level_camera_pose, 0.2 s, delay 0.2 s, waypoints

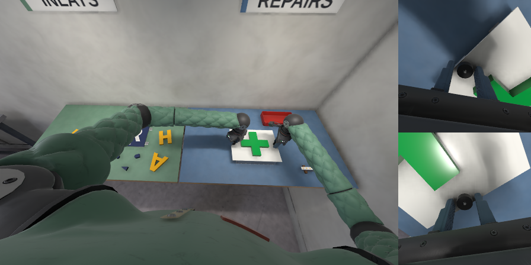R 476 793 474, 0 100 0, 41 0 91, 37. L 213 794 483, 0 100 0, 88 1 48, 37. Base. Camera 858, 0 82 58, 100 0 0
R619698368500600500541500591037 L553699371500600500588501548037 B500500500

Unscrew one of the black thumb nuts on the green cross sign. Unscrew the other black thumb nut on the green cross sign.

R619698369500600500579500562017 L553698371500600500600500501017
